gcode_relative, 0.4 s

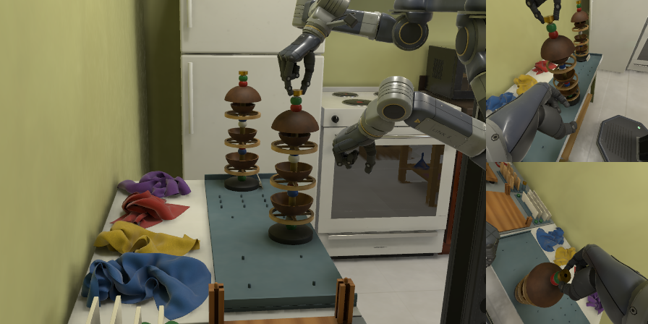R 470 55 404, 0 0 -100, 90 43 0, 11, tips 14 28 124, 15 65 125, 6 44 66, -10 41 58, -21 40 53. L 354 217 253, -29 -31 -91, -72 70 0, 19, tips 15 -23 125, 16 -71 125, 6 -43 74, -10 -40 66, -22 -39 60. Base. Camera 747 1347 601, -11 -95 -28, -99 11 1

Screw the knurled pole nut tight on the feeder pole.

T1 G91 G1 X0.2 Y0.8 Z-0.1 A0.3 B0.0 C-46.7 S0.0
T1 M100 (thumb) 0.7 -1.0 0.2
T1 M100 (middle) 0.1 0.5 -2.6
T1 M100 (ring) 0.1 0.4 -1.0
T1 M100 (little) -0.2 0.5 -1.2
T2 G91 G1 X0.0 Y0.0 Z0.0 A0.0 B0.0 C0.0 S19.3
